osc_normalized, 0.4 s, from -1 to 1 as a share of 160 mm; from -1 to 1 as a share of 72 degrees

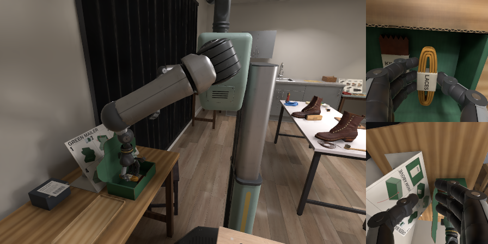R 461 -343 278, 26 34 -90, -95 27 -18, 26, tips 0 -23 145, 23 21 147, 0 21 147, -23 21 146. L 471 29 70, 0 0 -100, 22 98 0, 27, tips 0 23 144, 23 -21 146, 0 -22 146, -23 -21 147. Base. Camera 115 808 688, 9 -93 -36, -99 -11 1

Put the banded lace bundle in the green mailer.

[0.000, 0.000, 0.000, 0.000, 0.000, 0.000, 0.58, 0.000, 0.000, 0.000, 0.000, 0.000, 0.000, 0.000, 0.000, 0.000, 0.000, 0.000, 0.000, -0.001, 0.006, -0.274, 0.000, 0.000, 0.000, 0.81, 0.000, 0.000, 0.000, 0.000, 0.000, 0.000, 0.000, 0.000, 0.000, 0.000, 0.000, 0.000, 0.000, 0.000, 0.000]
